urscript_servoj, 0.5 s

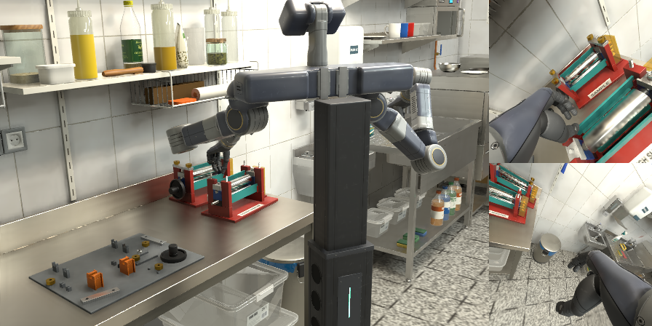R joints 99 52 -31 115 74 -115 -14, 281 -462 362, 0 0 -100, 100 1 0, 70, tips 15 4 124, 24 89 126, 6 89 125, -10 41 65, -22 39 59. L joints 27 70 -90 81 30 -80 82, 607 138 192, 5 3 -100, -92 -39 -6, 14, tips 15 -33 125, 24 -61 126, 6 -61 125, -10 -40 66, -22 -39 59. Torso joints 785. Base. Camera -1357 740 768, 91 -33 -26, -35 -94 -3
servoj([1.7283, 0.9071, -0.5426, 2.0064, 1.2847, -2.0153, -0.2439]) # right
rq_move(69) # right
set_thumb([0.015, 0.004, 0.124]) # right
set_index([0.024, 0.089, 0.126]) # right
set_middle([0.006, 0.089, 0.125]) # right
set_ring([-0.010, 0.041, 0.065]) # right
set_little([-0.022, 0.039, 0.059]) # right
servoj([0.4728, 1.2297, -1.5647, 1.4118, 0.5294, -1.3954, 1.4274]) # left
rq_move(219) # left
set_thumb([0.015, -0.033, 0.125]) # left
set_index([0.024, -0.061, 0.126]) # left
set_middle([0.006, -0.061, 0.125]) # left
set_ring([-0.010, -0.040, 0.066]) # left
set_little([-0.022, -0.039, 0.059]) # left
set_torso([0.785])
set_base([0.000, 0.000, 0.0000])

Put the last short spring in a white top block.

rq_move(68) # right
set_little([-0.021, 0.039, 0.059]) # right
servoj([0.4723, 1.2298, -1.5645, 1.4107, 0.5296, -1.3953, 1.4274]) # left
rq_move(63) # left
set_thumb([0.015, 0.012, 0.123]) # left
set_index([0.016, -0.106, 0.124]) # left
set_middle([0.006, -0.044, 0.076]) # left
set_base([0.000, 0.000, -0.0001])
